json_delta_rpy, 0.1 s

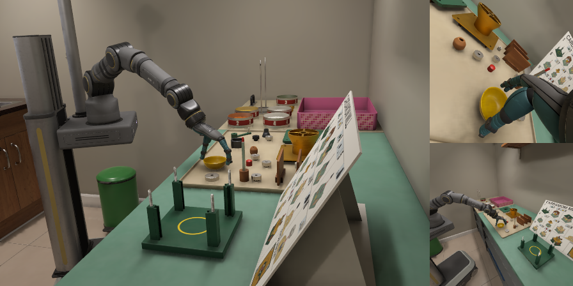R 459 -490 834, 0 0 -100, 76 -65 0, 81, tips 13 -9 104, 20 88 105, 5 87 105. Base. Camera 349 -1549 1203, 10 95 -29, 99 -12 -6

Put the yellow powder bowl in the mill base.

{"arm": {"position": {"x": 0.0, "y": 0.0, "z": -0.6}}}
